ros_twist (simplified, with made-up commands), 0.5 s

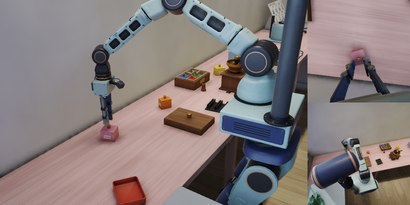R 597 166 875, 0 0 -100, -33 95 0, 30. Base. Camera -217 1052 1504, 49 -76 -43, -85 -53 -3

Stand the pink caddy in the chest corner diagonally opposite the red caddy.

twist: {linear: {x: -0.001, y: -0.001, z: -0.045}, angular: {x: 0.01, y: 0.01, z: 0.00}}
gripper: {position: 0.030}
cmd_vel: {linear: {x: 0.000, y: 0.000}, angular: {z: 0.000}}
